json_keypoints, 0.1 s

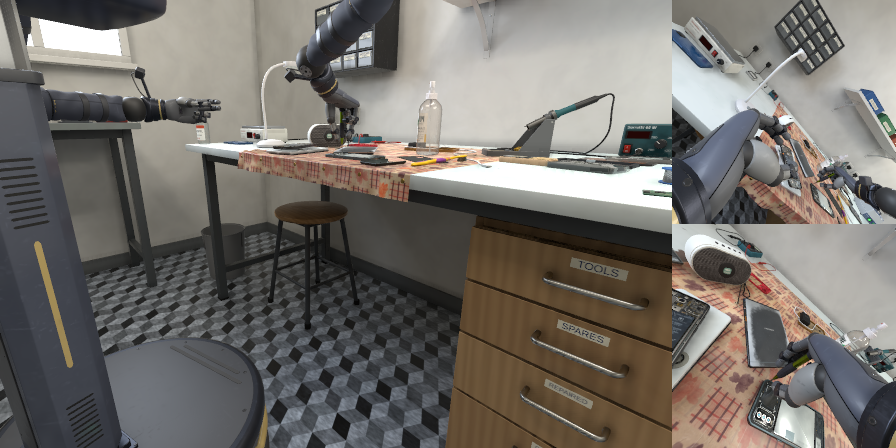R 587 -166 818, 16 -1 -99, 97 -17 16, 21, tips 15 29 124, 25 65 125, 5 65 125, -10 40 59, -22 40 54. L 471 230 905, 29 -96 0, -96 -29 0, 35, tips 15 -22 124, 24 -72 125, 6 -72 125, -10 -40 66, -22 -39 59. Base. Camera -283 -670 856, 82 49 -29, 52 -86 0
{"right": {"points": [567.0, -164.5, 936.6, 566.8, -162.4, 814.8, 606.8, -169.4, 821.6], "thumb": [15.3, 29.0, 123.8], "index": [24.6, 65.5, 125.4], "middle": [5.5, 64.9, 124.7], "ring": [-9.9, 40.2, 59.4], "little": [-21.7, 40.4, 54.2]}, "left": {"points": [435.5, 344.3, 904.6, 444.3, 221.5, 904.5, 496.8, 237.5, 904.7], "thumb": [15.4, -22.1, 124.1], "index": [23.6, -72.0, 125.2], "middle": [6.0, -71.9, 125.3], "ring": [-9.7, -39.9, 65.7], "little": [-21.6, -38.5, 59.3]}, "base": [0.0, 0.0, 0.000]}

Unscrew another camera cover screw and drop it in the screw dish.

{"right": {"points": [569.3, -155.4, 931.5, 568.6, -153.8, 809.6, 604.4, -175.6, 816.6], "thumb": [15.4, 28.4, 123.9], "index": [23.8, 66.2, 125.4], "middle": [6.3, 66.0, 125.5], "ring": [-10.0, 40.4, 62.3], "little": [-21.0, 39.0, 58.3]}, "left": {"points": [436.3, 344.0, 904.1, 445.2, 221.3, 904.0, 497.4, 237.2, 904.1], "thumb": [15.6, -22.1, 124.4], "index": [23.6, -71.5, 125.2], "middle": [6.0, -72.0, 125.3], "ring": [-9.8, -39.9, 65.7], "little": [-21.4, -39.0, 58.7]}}
